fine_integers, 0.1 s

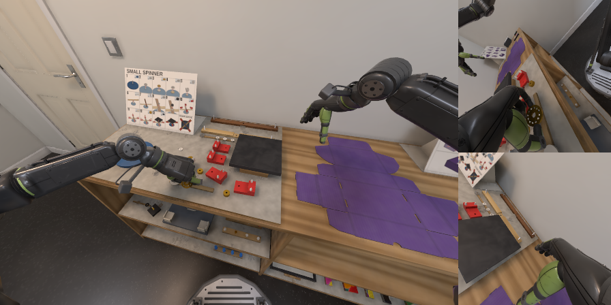R 539 -287 207, 0 1 -100, 99 15 0, 96, tips 15 -12 123, 21 106 124, 4 106 125, -13 107 122, -28 104 102. L 426 145 55, 26 -6 -96, 18 98 -2, 23, tips 17 -21 106, 17 -73 108, 6 -44 63, -10 -42 57, -22 -41 51. Base. Head 0 44. Camera 105 -1 512, 72 0 -69, 0 -100 0
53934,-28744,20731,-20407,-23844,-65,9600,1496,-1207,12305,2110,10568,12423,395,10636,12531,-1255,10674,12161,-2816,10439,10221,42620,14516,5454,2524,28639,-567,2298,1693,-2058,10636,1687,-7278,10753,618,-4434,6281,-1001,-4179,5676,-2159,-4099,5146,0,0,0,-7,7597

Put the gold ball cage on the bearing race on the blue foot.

53939,-28763,20728,-20409,-23847,-63,9600,1492,-1200,12307,2112,10562,12425,393,10631,12533,-1256,10665,12164,-2816,10434,10224,44854,17858,6708,-278,28951,-204,785,1705,-2497,10536,1751,-6823,10631,619,-4479,6258,-1055,-4226,5627,-2133,-4132,5102,2,9,3,-5,7598
